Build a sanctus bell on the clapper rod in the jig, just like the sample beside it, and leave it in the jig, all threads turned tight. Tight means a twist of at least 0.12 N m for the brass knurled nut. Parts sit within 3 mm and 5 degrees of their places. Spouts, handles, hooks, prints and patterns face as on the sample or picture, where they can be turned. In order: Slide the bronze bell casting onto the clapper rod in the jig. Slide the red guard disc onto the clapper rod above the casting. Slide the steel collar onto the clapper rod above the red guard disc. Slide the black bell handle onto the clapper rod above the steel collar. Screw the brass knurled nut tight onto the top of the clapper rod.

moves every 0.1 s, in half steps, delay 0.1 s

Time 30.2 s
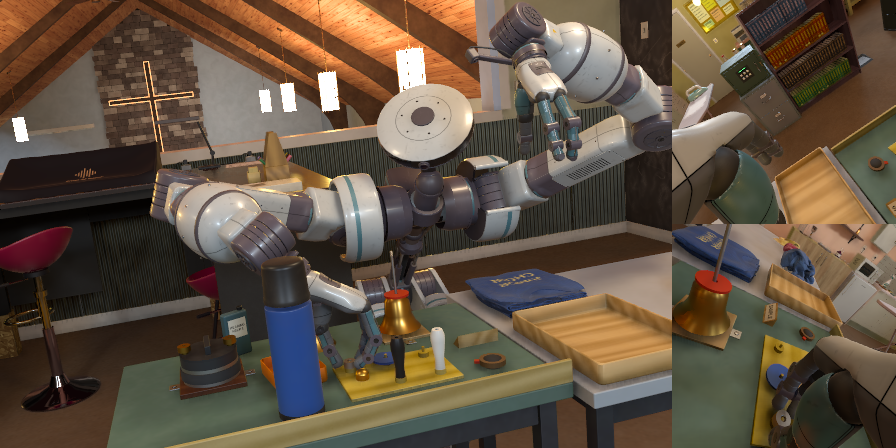C511 R492611521500600500600500492017t522539653i533576655m509577655e407543613 L591532553500600500482500598119t521514652i530370654m506370654e679532623

Rt500504500i500494500m500494500
Rt500502499i500498499m500499499
Rt500506498i499498498m500498498
Rt501511497i499497498m500496497
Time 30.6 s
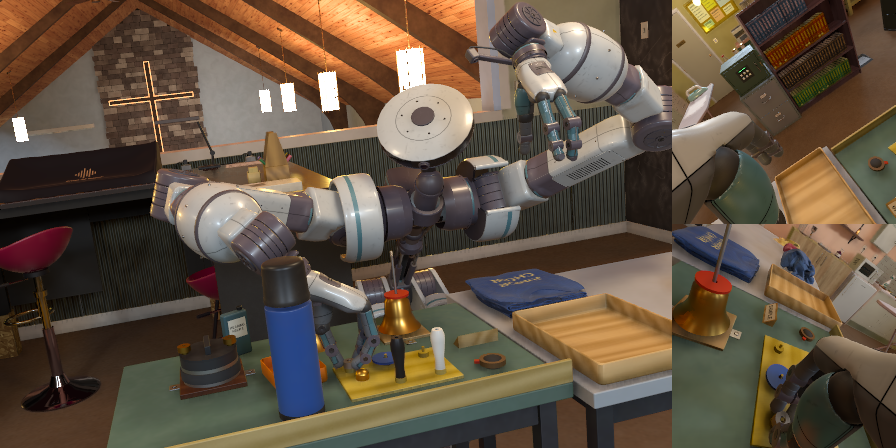C511 R492611521500600500600500492012t522540654i534572655m509573655e407543613 L591532553500600500482500598119t521514652i530370654m506370654e679532623

Rt501511497i499496499
Rt501511497i499495499m499495498
Ri499494498
hold
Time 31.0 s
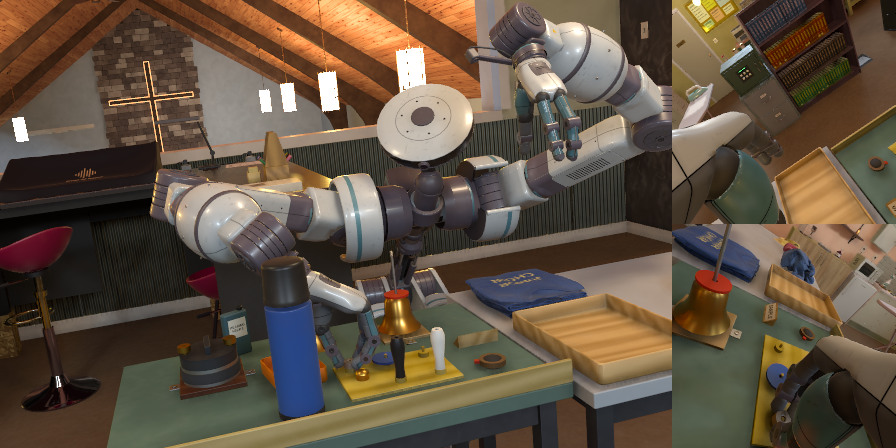C511 R492611521500600500600500492011t522542653i533573655m509573654e407543613 L591532553500600500482500598119t521514652i530370654m506370654e679532622

hold
R500494500
R500488500
R500480500
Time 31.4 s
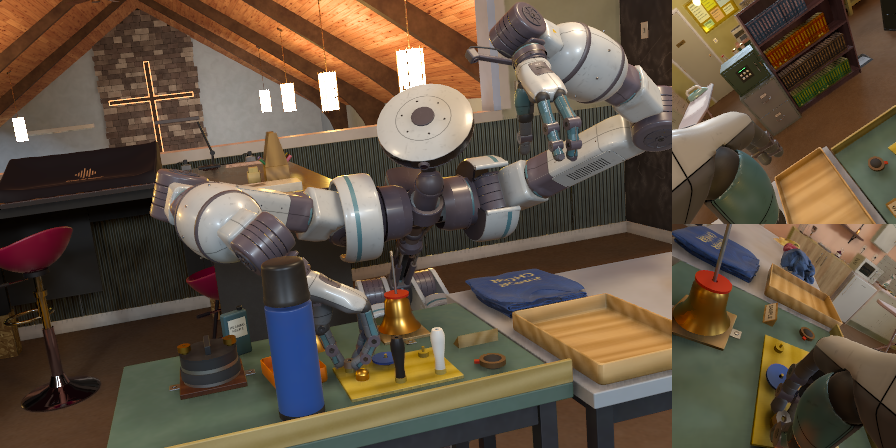C511 R492611521500600500600500492010t521542653i533572654m509573654e407543613 L591532553500600500482500598119t521514652i530370654m506370654e679532623

R502476501
R505466506e502482507
R510454516500502500500
R520442536500506500500
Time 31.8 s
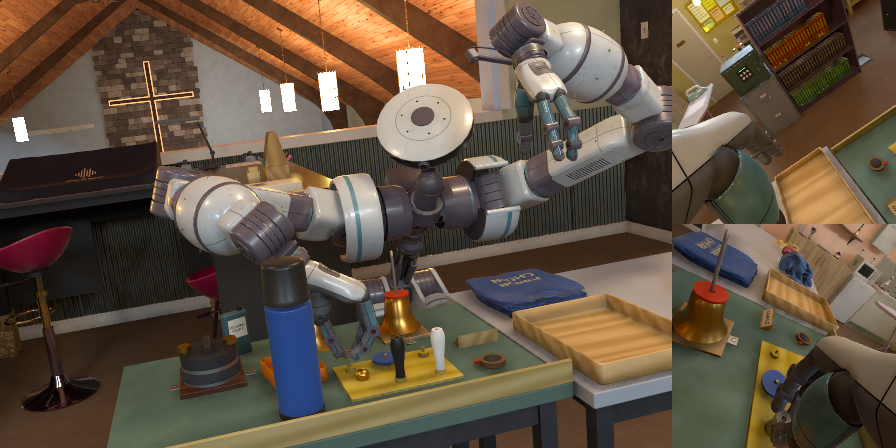C511 R492606521500600500600500492010t521542653i533572654m509573654e407541614 L591532553500600500482500598119t521514652i530370654m506370654e679532623

R530436553500508500500
R534434565500508500500
R537436568500510500500
R541440569501510498500
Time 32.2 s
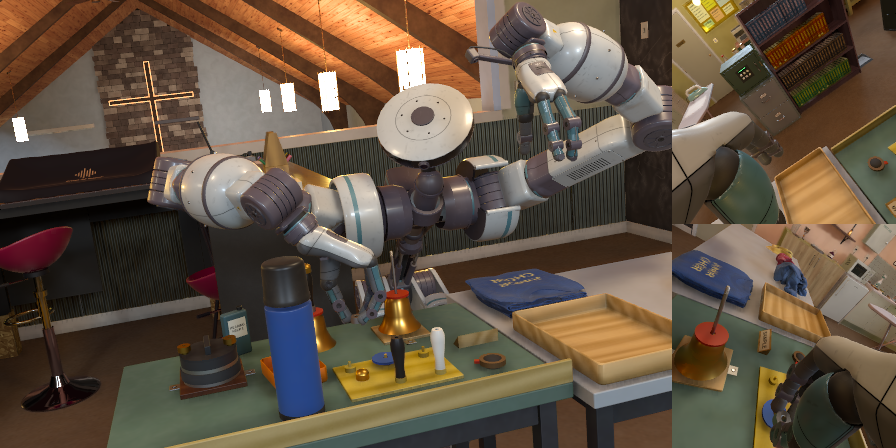C511 R498592531500600500599500487010t521542653i533572654m509573654e404536620 L591532553500600500482500598119t521514652i530370654m506370654e679532623

R541440569501510498500
R541442571500510500500
R540444573500510500500
R541446571503510499500
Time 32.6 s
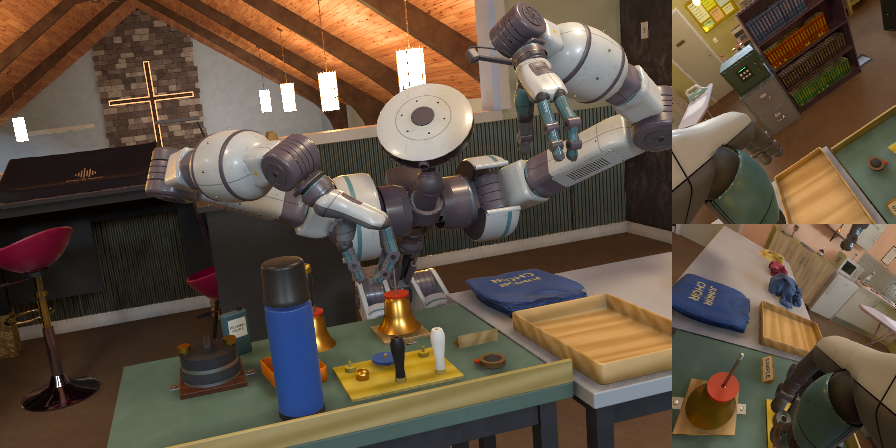C511 R507580546500600499598500479010t521542653i533572654m509573654e402532628 L591532553500600500482500598119t521514652i530370654m506370654e679532623

R539450564503508499500
R529462549
R519476533500502500500
R509488518
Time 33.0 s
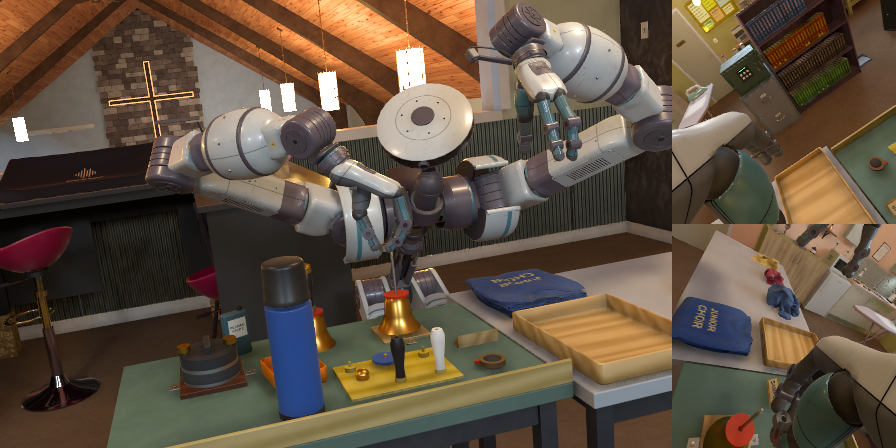C511 R515569559500600499596500473010t521542653i533572654m509573654e402527634 L591532553500600500482500598119t521514652i530370654m506370654e679532623

R503496505
hold
hold
R506510508501500498500
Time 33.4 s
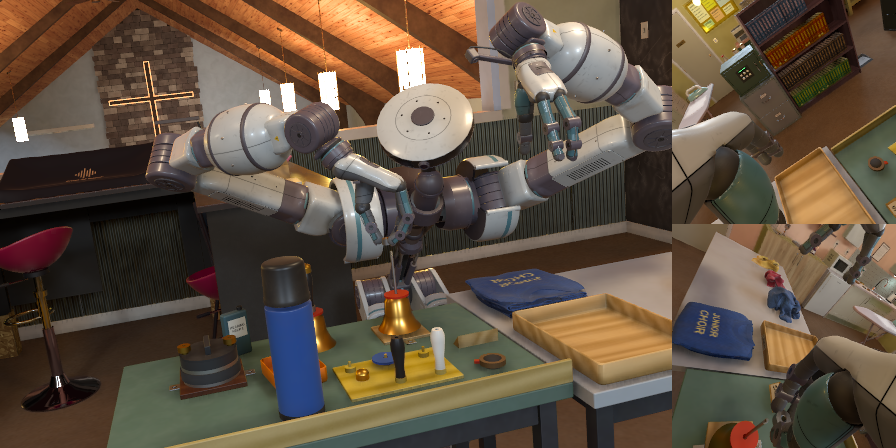C511 R516568561500600499596500473010t521542653i533572654m509573654e402526634 L591532553500600500482500598119t521514652i530370654m506370654e679532623

R510520516
R507522513
R503522505
R501530503
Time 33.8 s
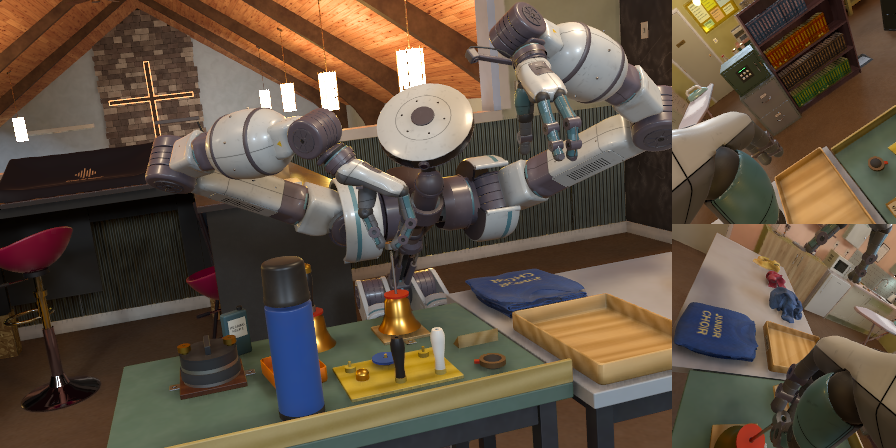C511 R518571563501600500596499473010t521542653i533572654m509573654e401527635 L591532553500600500482500598119t521514652i530370654m506370654e679532623

R500540500
R500552500
R500562500
R500564500
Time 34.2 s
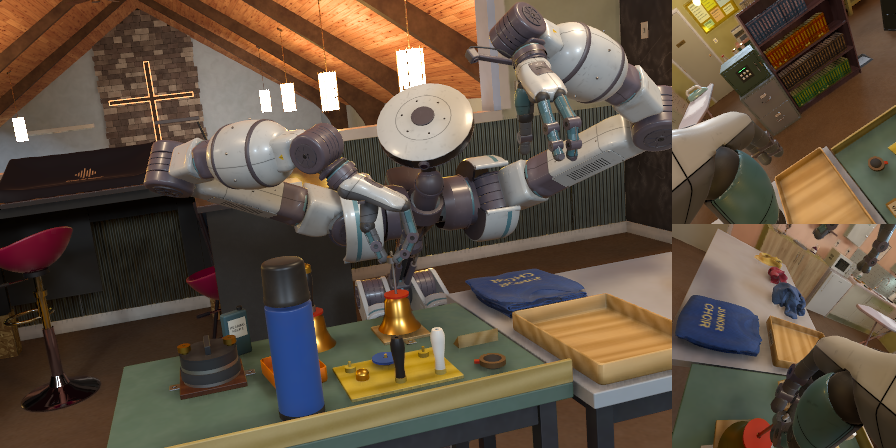C511 R518579564501600500596499473010t521542653i533572654m509573654e400530634 L591532553500600500482500598119t521514652i530370654m506370654e679532623

R500560500e497512495
R500548500
R502530501t501508498i499496499m500496499
R502514501t500503500i500499500m500499500
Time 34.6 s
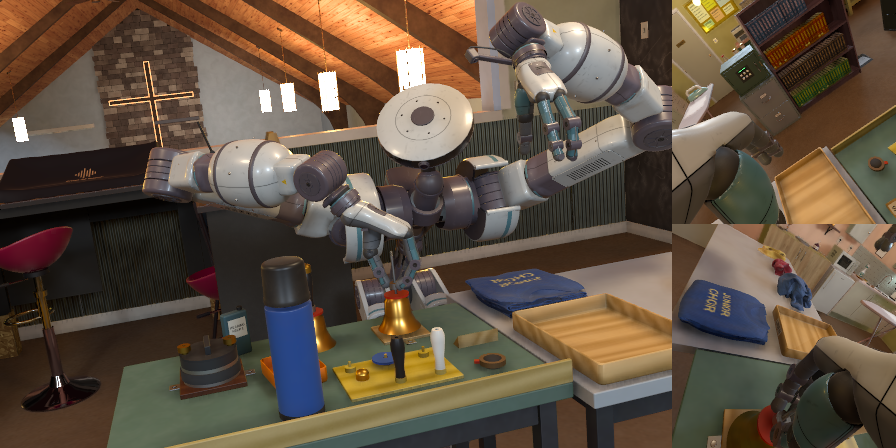C511 R518592564501600500596499473010t521542653i533572654m509573654e399533633 L591532553500600500482500598119t521514652i530370654m506370654e679532623

R500504500t500499500i500501500m500501500
hold
Rt500499500i500501500
Rt500499500i500501500m500501500
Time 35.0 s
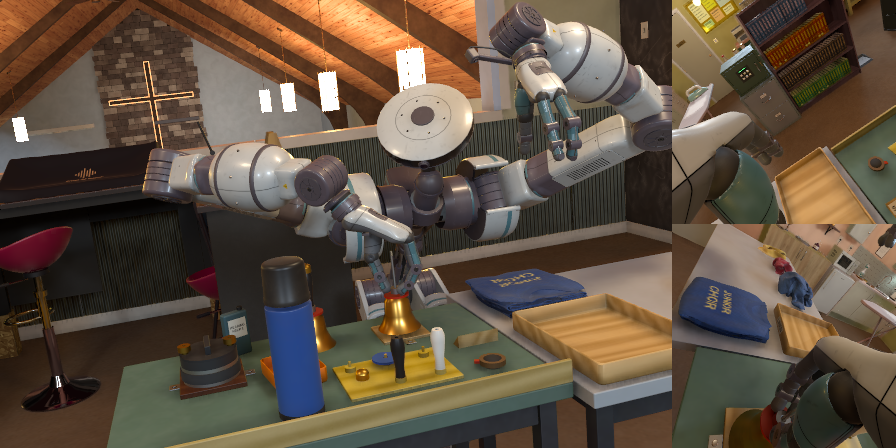C511 R518593564501600500596499473013t521541653i534574655m509574655e399533633 L591532553500600500482500598119t521514652i530370654m506370654e679532623

Rt500497500i500503500m500503500
Rt500494500i500508500m500508500
Rt501493500i500509500m500506500
Rt500497500i500508500
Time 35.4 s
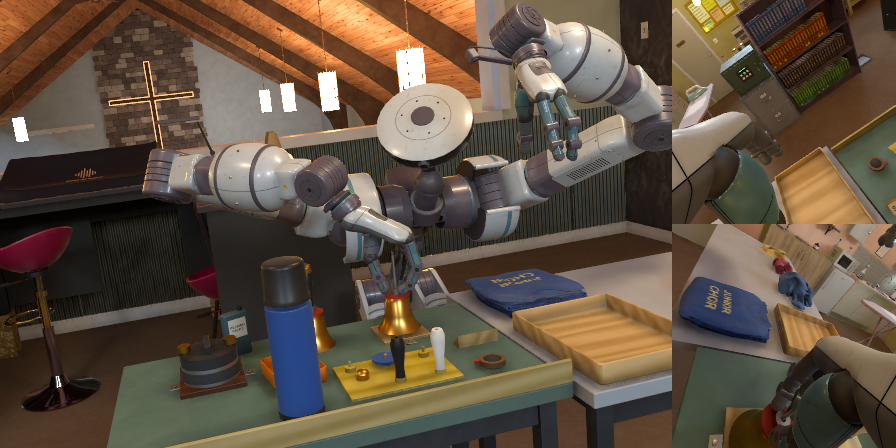C511 R518594564501600500596499473019t521538653i534576654m509577655e399533633 L591532553500600500482500598119t521514652i530370654m506370654e679532623

Ri500506500m500502500
Rt500501500
Ri500500501m501501500
Ri500497500
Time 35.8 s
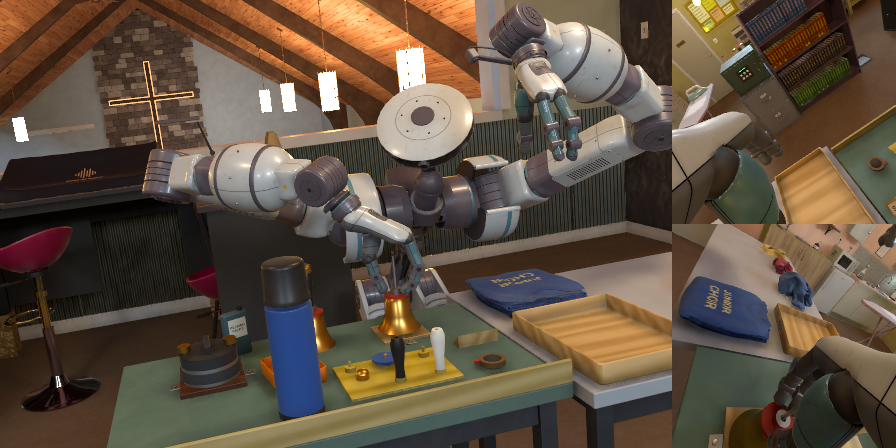C511 R518594564501600500596499473028t521534653i533585654m509581654e399533633 L591532553500600500482500598119t521514652i530370654m506370654e679532623

Ri500496500
hold
hold
hold
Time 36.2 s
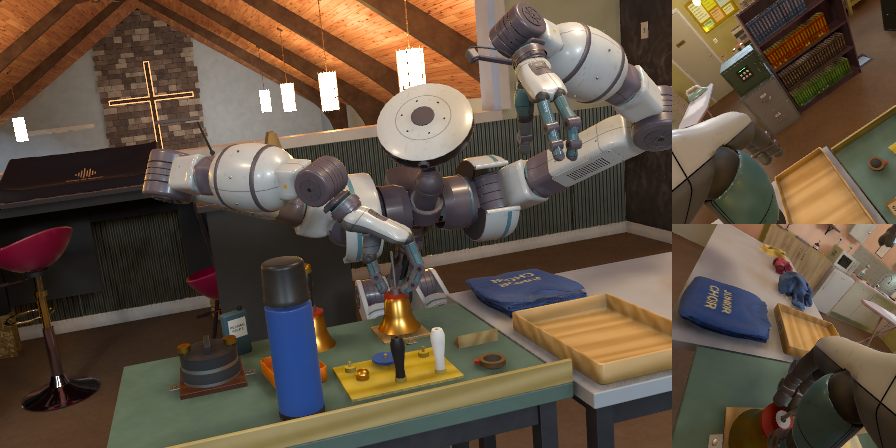C511 R518594564501600500596499473026t521535653i534582655m510581654e399533633 L591532553500600500482500598119t521514652i530370654m506370654e679532623

hold
R499482496502502501500t500499500i500501500m500502500
R498464485
R495458455500504500500
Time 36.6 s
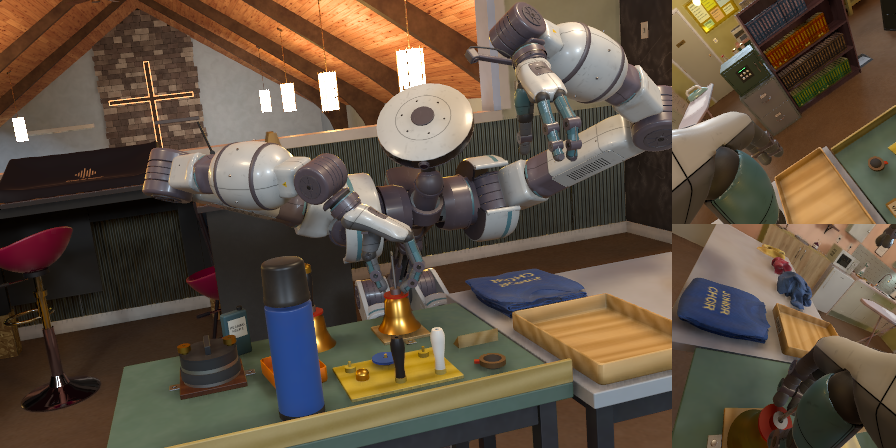C511 R518591563501600500596499472027t521534653i534582655m510582654e399533633 L591532553500600500482500598119t521514652i530370654m506370654e679532623

R491466422500508500500m499500500
R489478400500510500500
R490486392500510500500
R490492392500512500500
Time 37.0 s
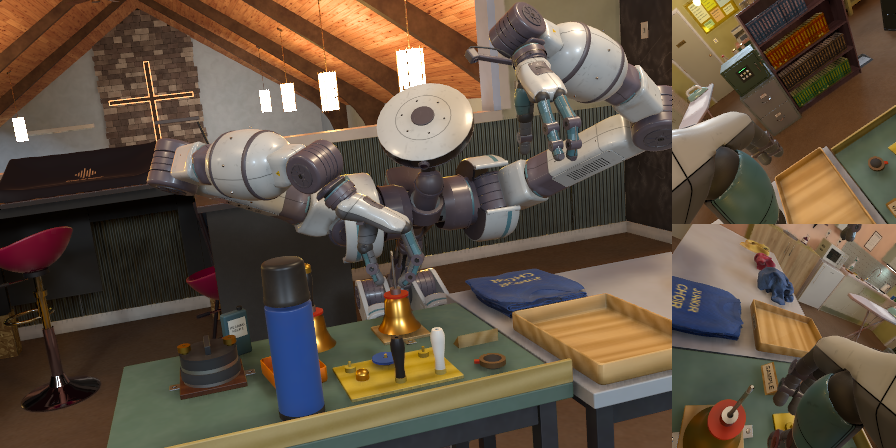C511 R516585546501600501594499467028t521534653i534583655m509583654e404528628 L591532553500600500482500598119t521514652i530370654m506370654e679532623

R488496391498512499500
R488500391498512499500
R488504390497512501500
R489510394497510501500
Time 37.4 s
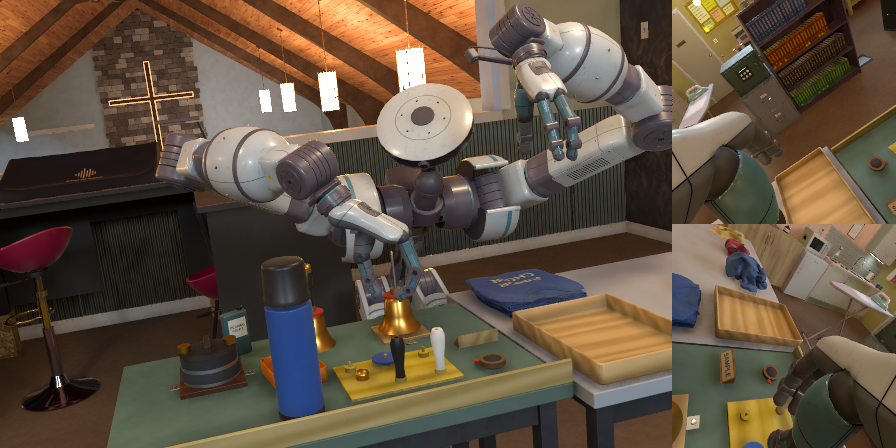C511 R513584523501600501591500459028t521534653i534583655m509583654e413525617 L591532553500600500482500598119t521514652i530370654m506370654e679532623

R491516403498510499500
R492524431
R495528463496504501500
R498518487
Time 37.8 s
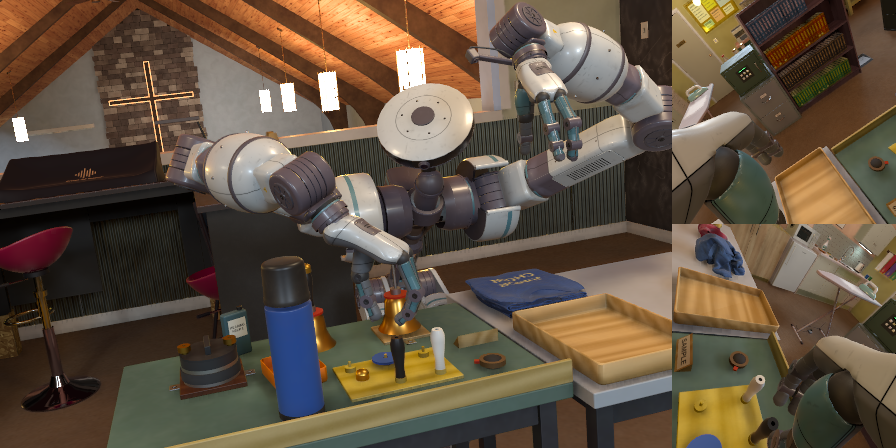C511 R511588505501600501589500454028t521534653i534583655m509583654e421526607 L591532553500600500482500598119t521514652i530370654m506370654e679532623

hold
R500500500500500500500
Re504494501
hold
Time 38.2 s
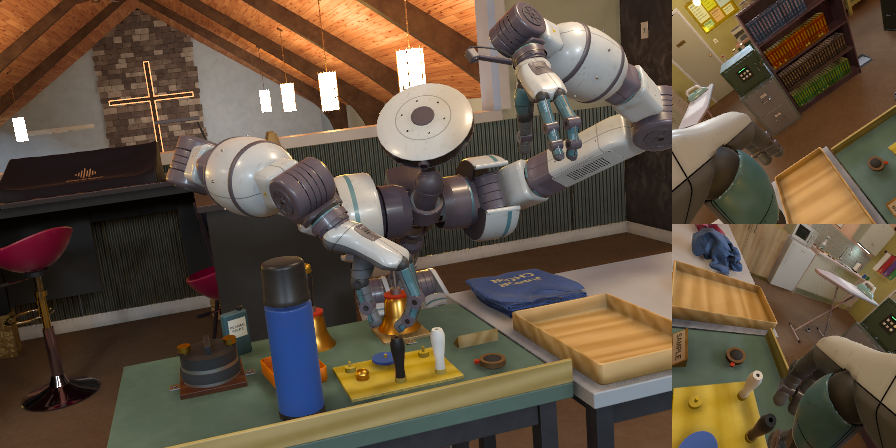C511 R510590504501600500589499454028t521534653i534583655m509583654e421527606 L591532553500600500482500598119t521514652i530370654m506370654e679532623

hold
R503512503
R507526504
R510536503499500502500
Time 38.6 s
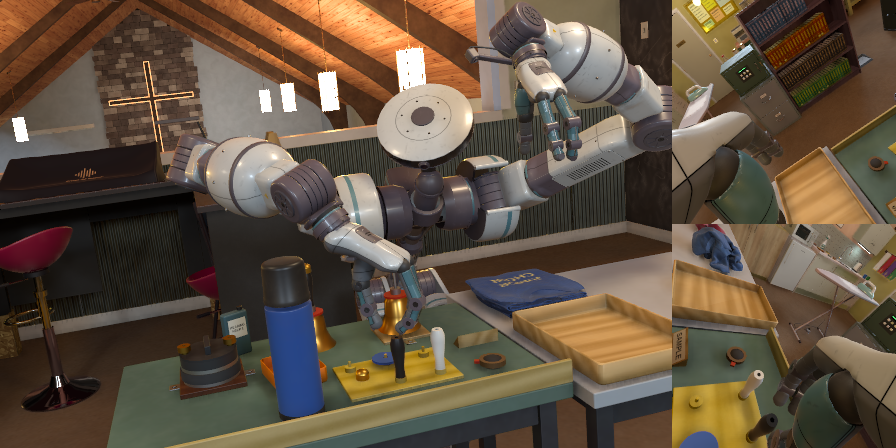C511 R511591505501600500589499454028t521534653i534583655m509583654e422526606 L591532553500600500482500598119t521514652i530370654m506370654e679532623

R510536503
R508532502
R502526501
R500516500
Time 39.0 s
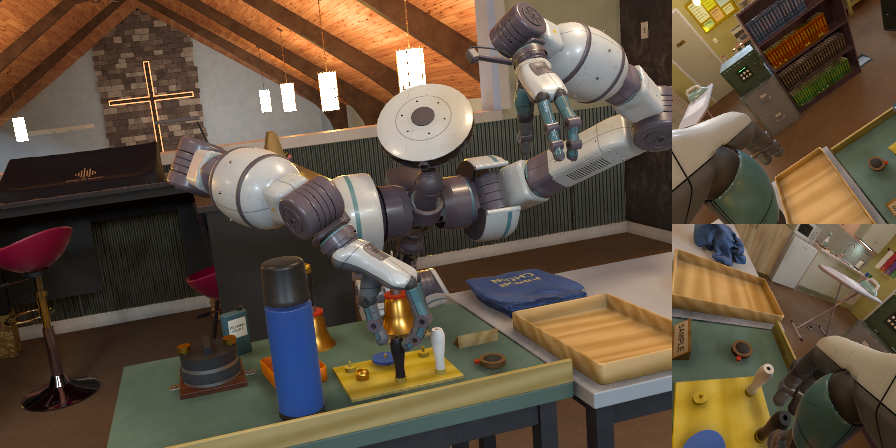C511 R513599505500600500589500454028t521534653i534583655m509583654e422528605 L591532553500600500482500598119t521514652i530370654m506370654e679532623

hold
hold
Rt500502500i500498500m500499500
Rt500505500i500495500m500496500
Rt500505500i500495500m500496500
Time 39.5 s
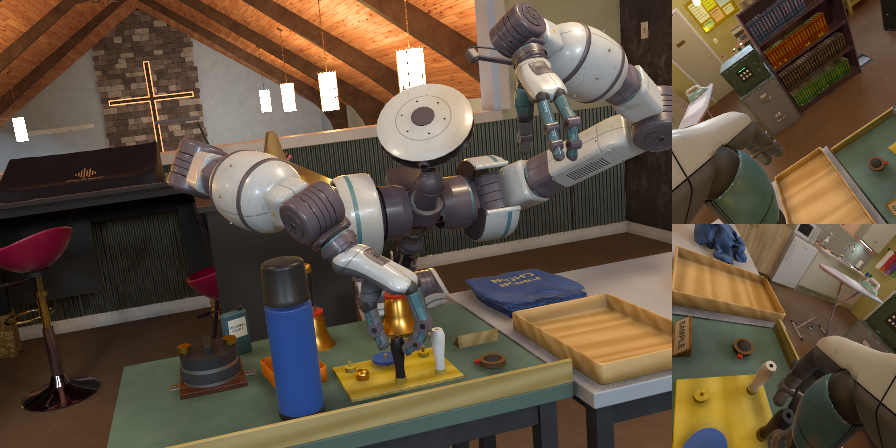C511 R513600505500600500589500454027t521535653i534582655m509582654e422529604 L591532553500600500482500598119t521514652i530370654m506370654e679532623

Rt500505500i500495500m500495500
Rt500504500i500495500m500495500
Rt500504500i500495500
Rt500499500i500500499m500499500
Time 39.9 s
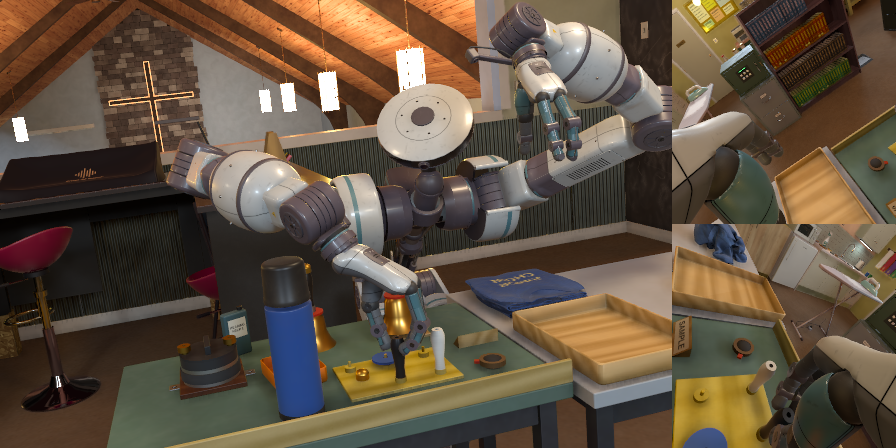C511 R513600505500600500589500454017t521539654i534576655m509577655e422529604 L591532553500600500482500598119t521514652i530370654m506370654e679532623

Rt501505498i500498499m500499499
Rt501509497i499496498m500498498
Rt501512496i499494498m500496498
Rt501510497
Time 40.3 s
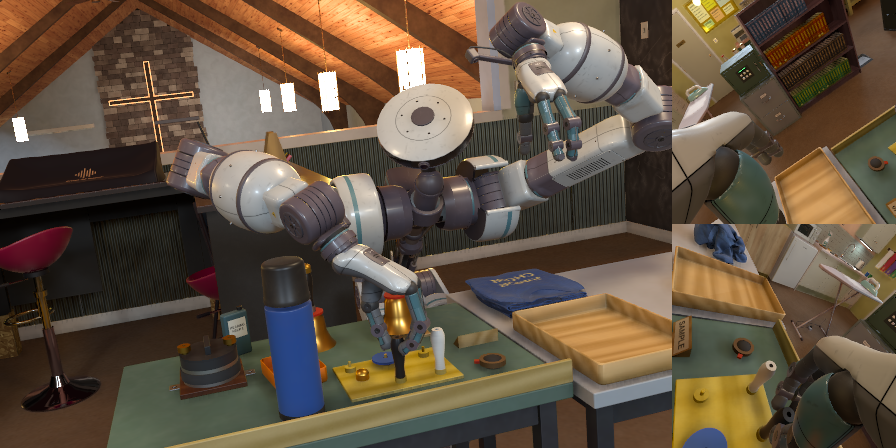C511 R512600505500600500589500454015t522540653i534576654m509576654e422529604 L591532553500600500482500598119t521514652i530370654m506370654e679532623

Ri499494499
hold
hold
R500492500
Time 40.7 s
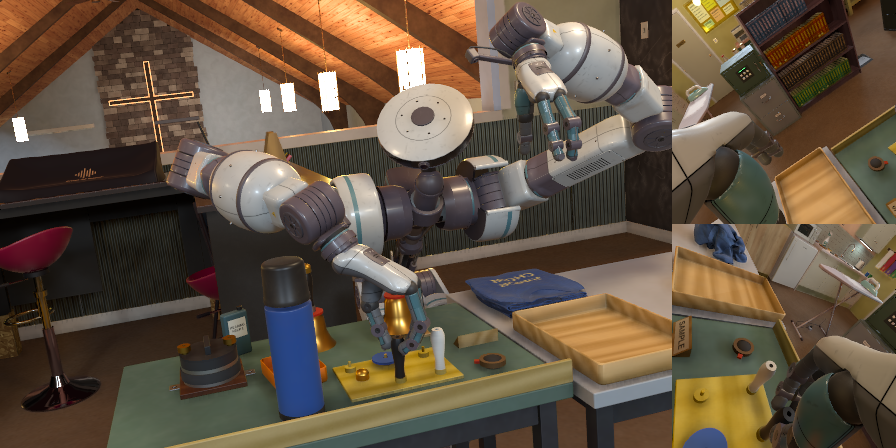C511 R513600505500600500589500454015t522541653i534576655m509576654e422529604 L591532553500600500482500598119t521514652i530370654m506370654e679532623

R500486500
R500478500
R500474500
R500470500
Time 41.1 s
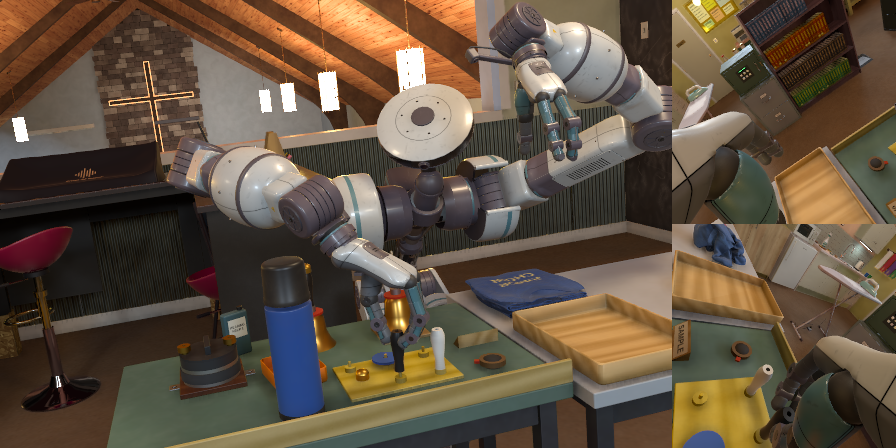C511 R513596505500600500589500454015t522541653i534575655m509576654e422528605 L591532553500600500482500598119t521514652i530370654m506370654e679532623

R499468502
R501460511
R500452525
R503444551e482472538
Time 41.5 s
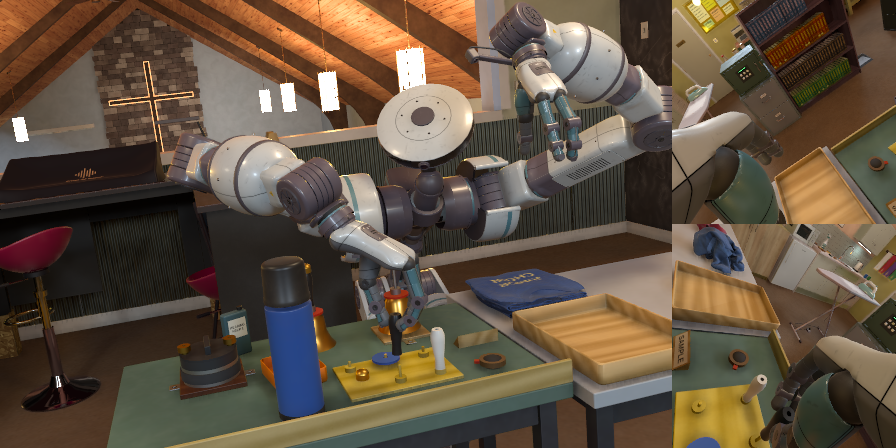C511 R513589507500600500589500454014t522541653i534575655m509576654e422526606 L591532553500600500482500598119t521514652i530370654m506370654e679532623

R505438573e473470552
R506438588e467474559
R507446592e467480559
R507448592e467484559
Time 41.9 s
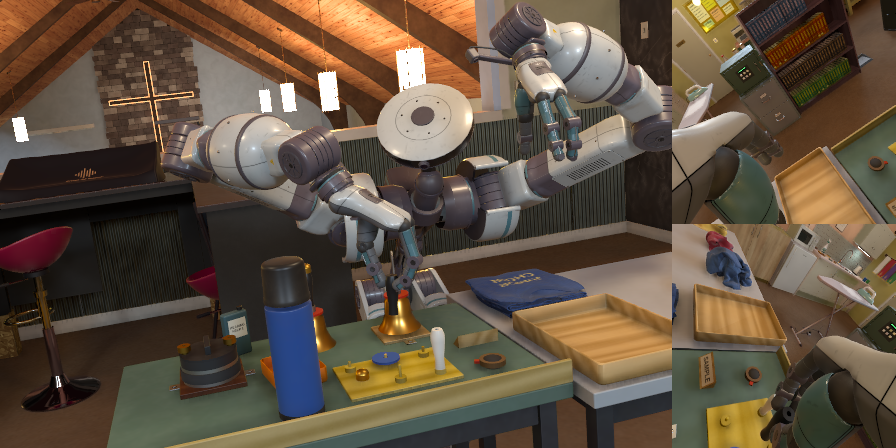C511 R514576523500600499589499454014t522541653i534575655m509576654e417520616 L591532553500600500482500598119t521514652i530370654m506370654e679532623

R506450594e468488557
R506450596e468490557
R506450596e471492554
R506454594e473496552
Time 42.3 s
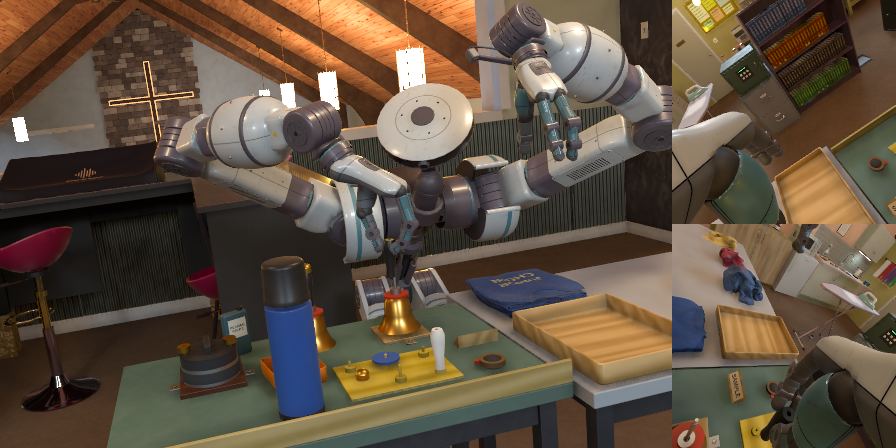C511 R516565543500600499589499454014t522541653i534575655m509576654e410517629 L591532553500600500482500598119t521514652i530370654m506370654e679532623

R506458588
R504468568
R502478547
R503490524
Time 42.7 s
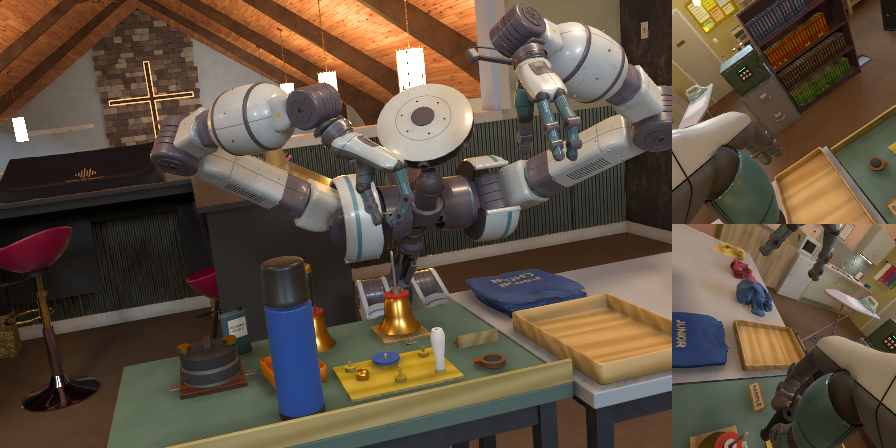C511 R517557559500600499589499453014t522541653i534575655m509576654e405517639 L591532553500600500482500598119t521514652i530370654m506370654e679532623

hold
R501500498
hold
hold
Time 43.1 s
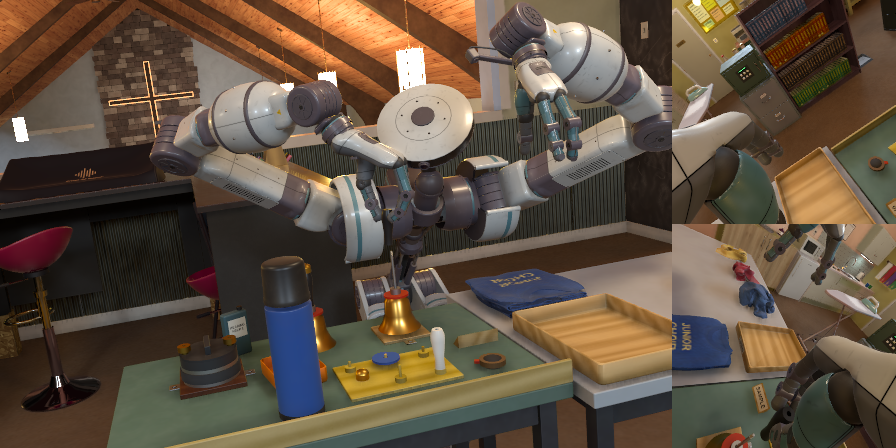C511 R517557561500600499589500454014t522541653i534575655m509576654e405517641 L591532553500600500482500598119t521514652i530370654m506370654e679532623

hold
R499506510500500494500
R498514518502500488500
R497518516501500490500
R498520506
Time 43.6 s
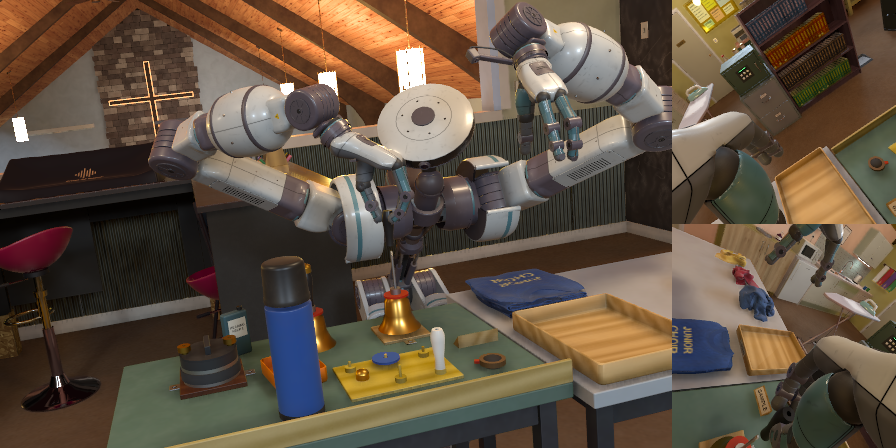C511 R517558563504600500588496454014t522541653i534575655m509576654e402520641 L591532553500600500482500598119t521514652i530370654m506370654e679532623

R502524501501500498500
R502530501
R500544500
R498556499
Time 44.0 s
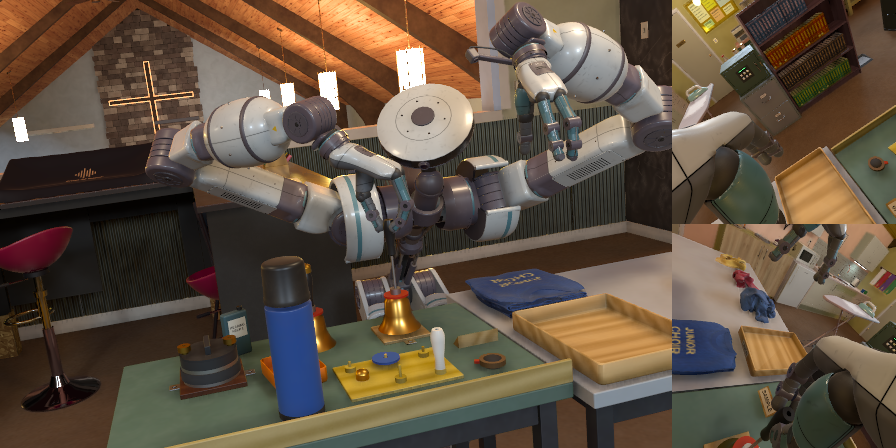C511 R518563564506600500588494454014t522541653i534575655m509576654e400524641 L591532553500600500482500598119t521514652i530370654m506370654e679532623

R500562500
R500560500t500509498i499493498
R500546500
R500530500t500506498i499495498m500497499
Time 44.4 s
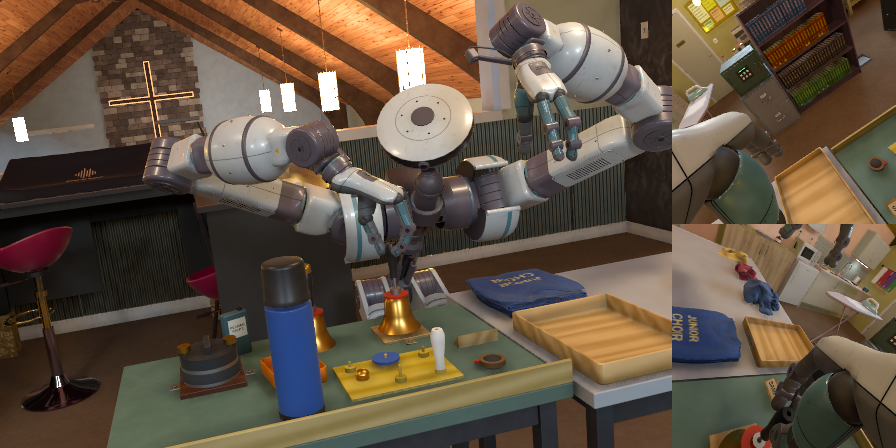C511 R517576564506600500588494454014t521541653i534575655m509576654e398528640 L591532553500600500482500598119t521514652i530370654m506370654e679532623

Rt501503500i500499500m500499500
R499504502t501500500i500501500m500501500
R500500500i500501500
Rt500500499i500501500m500501500
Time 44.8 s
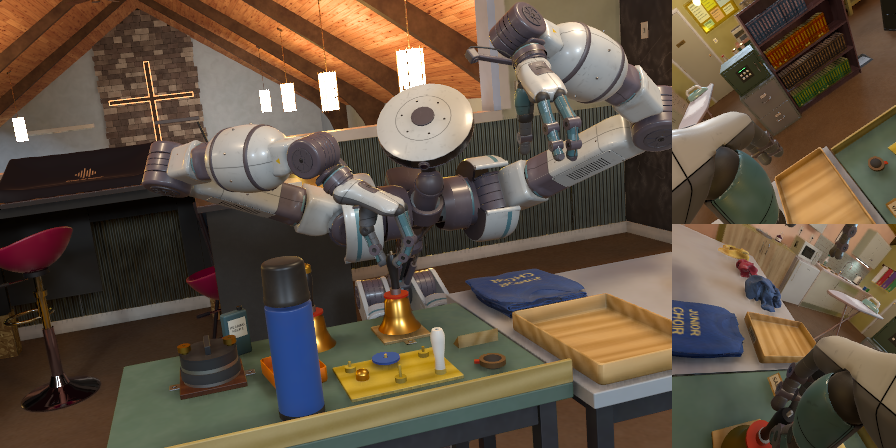C511 R517579564507600500588494454016t521539653i534576655m509577654e397530640 L591532553500600500482500598119t521514652i530370654m506370654e679532623

Rt500499499i500502500m500501500
Rt500497500i500504500m500504500
Rt500494500i499507500m500506500
Rt500495500i499505499m500504500
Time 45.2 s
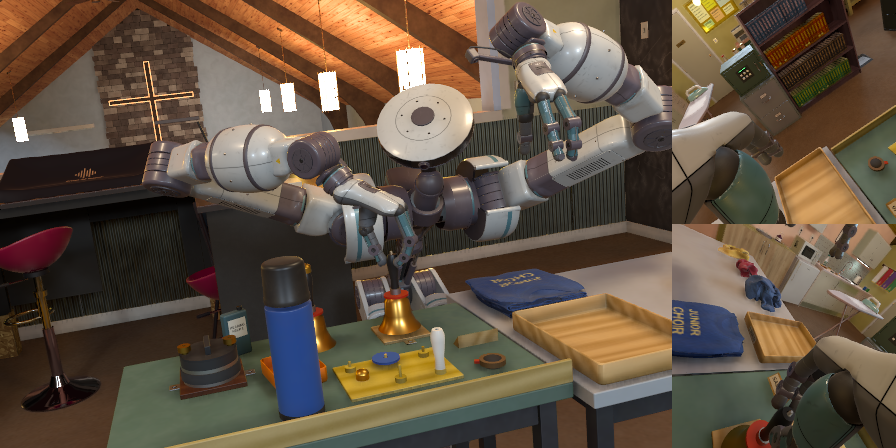C511 R517580564507600500588494454020t521538653i534578655m509579654e397530640 L591532553500600500482500598119t521514652i530370654m506370654e679532623

Rt500497500
hold
Ri500499500
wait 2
R499480497t500499500i500502500
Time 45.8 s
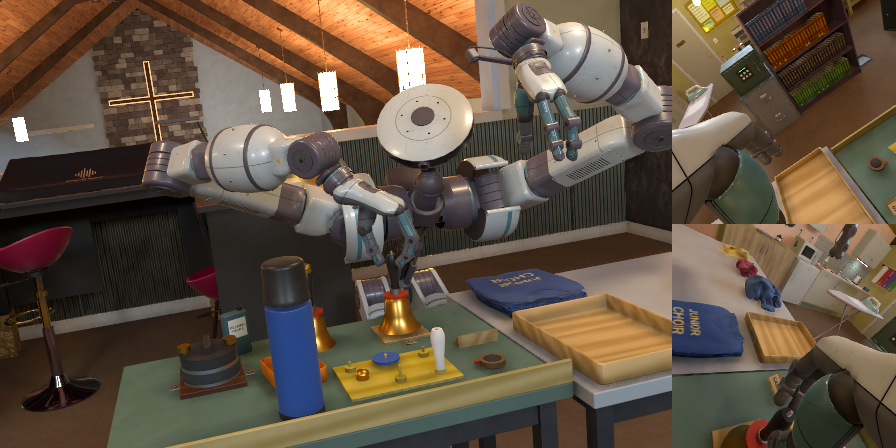C511 R517579564507600500588494454029t521533653i533582654m509583654e397530640 L591532553500600500482500598119t521514652i530370654m506370654e679532623

R495462490t500503500i501500500m500499500
R485458462499498502500t500500501
R472470428499496502500t500501500i500499500
R464492407501496503500t501505499i499497500m500497499
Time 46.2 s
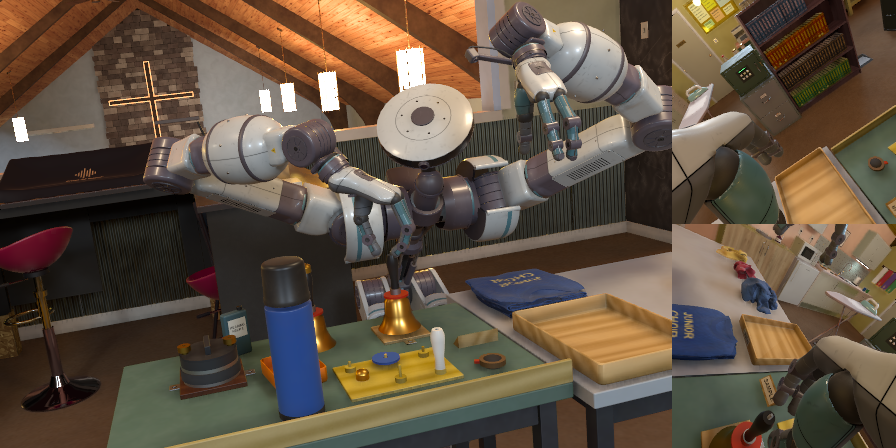C511 R515572559506600500589495454028t521534653i534583654m509582654e399528639 L591532553500600500482500598119t521514652i530370654m506370654e679532623

R459510401501496503500t500499500i499500500m500500501
R461524402499496502500t500499500m500501500
R461532404497496503500
R464542407497494503500m500501500
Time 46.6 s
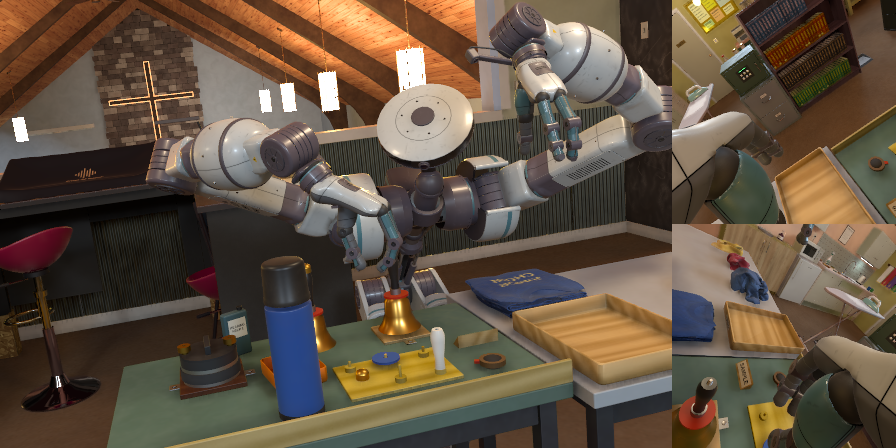C511 R506575538505600501590496457027t521535653i533582654m509582654e403528631 L591532553500600500482500598119t521514652i530370654m506370654e679532623

R465550410497494503500
R466560414499496504500
R469568423499496504500
R475578438e518518462
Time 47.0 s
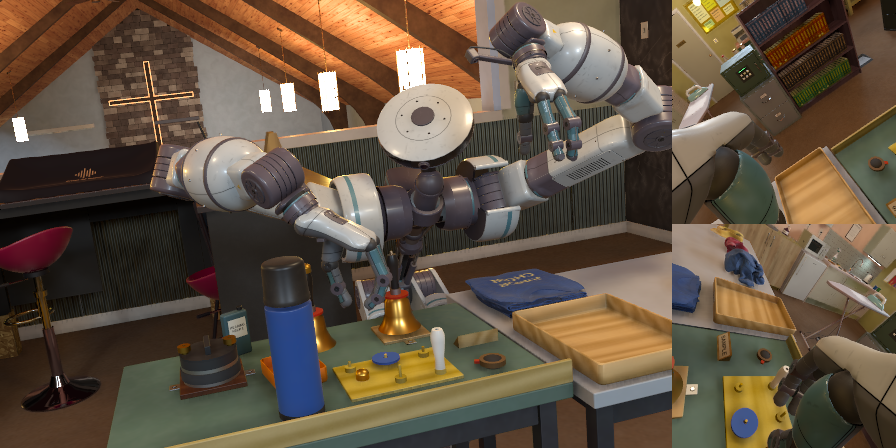C511 R498587519502600501592498461028t521534653i533582654m509583654e408531620 L591532553500600500482500598119t521514652i530370654m506370654e679532623

R481582454497498501500
R489570474497498501500
R497552491497498501500
R499524497
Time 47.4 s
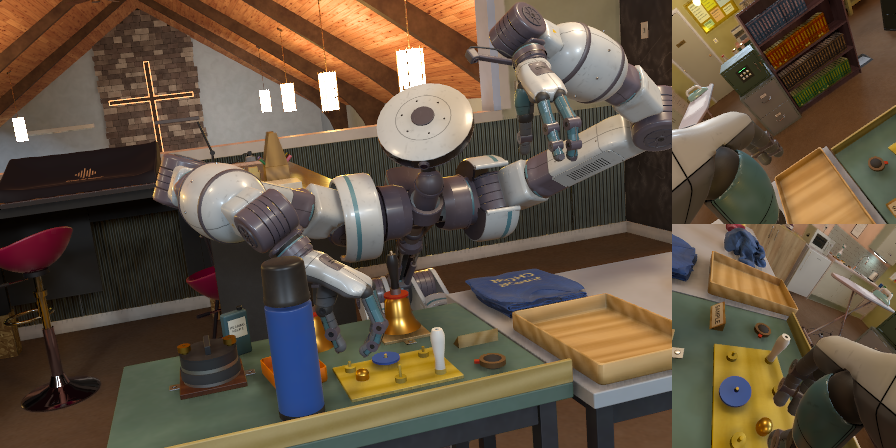C511 R495602511501600500593499463028t521534653i533582654m509583654e410535613 L591532553500600500482500598119t521514652i530370654m506370654e679532623

R500506500
hold
hold
R503510503
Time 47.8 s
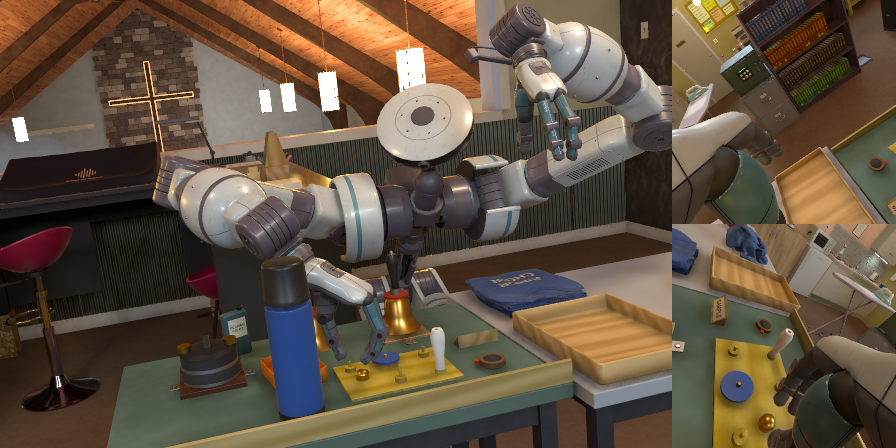C511 R495604511501600500593499463028t521534653i533582654m509583654e410537612 L591532553500600500482500598119t521514652i530370654m506370654e679532623

R507522504
R509530505499500502500
R511532505
R508528502
